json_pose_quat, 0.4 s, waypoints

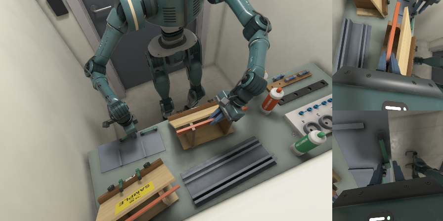R 409 -409 45, 0 0 -100, -99 -12 0, 28. L 579 -84 194, -4 -58 -81, -100 6 1, 9. Base. Camera 839 -321 842, -51 12 -86, 38 92 -10
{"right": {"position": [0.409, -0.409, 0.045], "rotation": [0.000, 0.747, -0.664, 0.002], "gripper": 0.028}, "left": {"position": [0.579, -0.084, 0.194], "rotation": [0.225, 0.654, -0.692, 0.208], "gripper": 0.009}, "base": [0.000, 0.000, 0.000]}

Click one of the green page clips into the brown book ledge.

{"right": {"position": [0.409, -0.409, 0.036], "rotation": [0.000, 0.748, -0.664, 0.002]}, "left": {"position": [0.579, -0.084, 0.193], "rotation": [0.225, 0.654, -0.691, 0.208], "gripper": 0.000}}
